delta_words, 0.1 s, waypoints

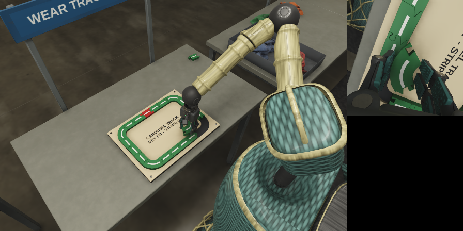R 78 1016 747, -1 100 -1, -79 0 61, 51. Base. Camera 1090, 0 78 63, 100 0 0

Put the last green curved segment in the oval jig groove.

R right 67 away 37 ccw 21 close 8 B500500499
